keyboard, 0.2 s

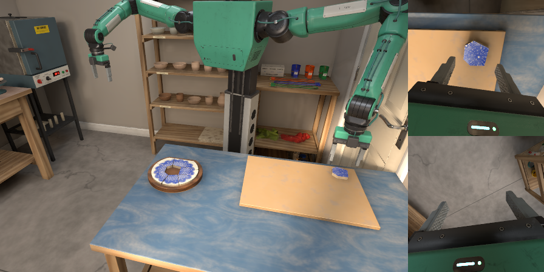R -550 371 1335, 0 100 0, 83 0 -56, 110. L 521 530 775, 0 100 0, 92 0 -39, 76. Base. Camera 611, 0 48 88, 100 1 0

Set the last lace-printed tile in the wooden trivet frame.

L> a1 f1 w1
